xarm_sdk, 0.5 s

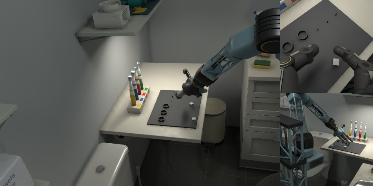R 695 93 932, 60 -32 -73, -45 -89 2, 31, tips 0 -28 176, 30 124 157, 0 26 178, -30 125 157. Base. Camera 35 1268 1800, 55 -65 -52, -81 -58 -12
arm.set_servo_cartesian([695.1, 92.9, 932.1, 178.6, -42.8, -25.9])
arm.set_gripper_position(175)
arm.move_thumb(0.0, -28.5, 175.8)
arm.move_index(30.3, 124.4, 157.1)
arm.move_middle(0.0, 26.3, 178.1)
arm.move_ring(-30.3, 124.9, 156.9)
base.move(0.0, 0.0, 0.0)

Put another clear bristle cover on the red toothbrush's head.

arm.set_servo_cartesian([650.8, 80.2, 903.4, 177.9, -42.3, -30.5])
arm.set_gripper_position(179)
arm.move_thumb(0.0, -29.2, 175.7)
arm.move_ring(-30.3, 124.9, 157.1)
base.move(-0.1, 0.0, 0.0)
